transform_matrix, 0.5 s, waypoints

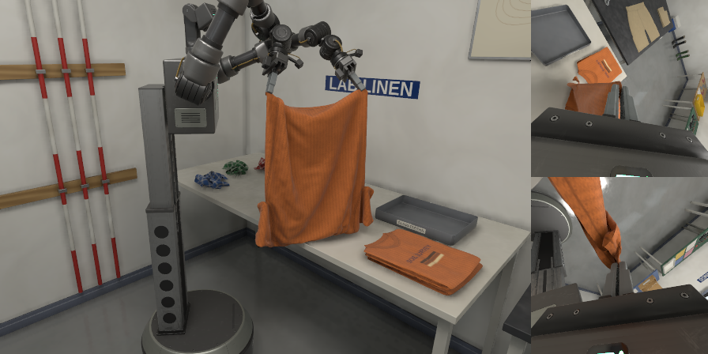R 333 -249 611, -24 -49 -83, 35 -85 40, 2. L 691 -164 610, 49 -52 -70, -21 -85 48, 5. Base. Camera 219 -1554 736, 7 94 -32, 100 -8 1
right matrix: 0.906 0.346 -0.244 0.333 0.191 -0.849 -0.493 -0.249 -0.378 0.400 -0.835 0.611; gripper: 0.002
left matrix: 0.845 -0.210 0.492 0.691 0.090 -0.850 -0.519 -0.164 0.527 0.483 -0.699 0.610; gripper: 0.005
base: 0.000 0.000 0.000

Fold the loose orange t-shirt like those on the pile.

right matrix: 0.906 0.345 -0.245 0.333 0.189 -0.849 -0.493 -0.248 -0.378 0.401 -0.835 0.611; gripper: 0.001
left matrix: 0.845 -0.211 0.492 0.690 0.090 -0.850 -0.519 -0.164 0.528 0.483 -0.699 0.610; gripper: 0.007
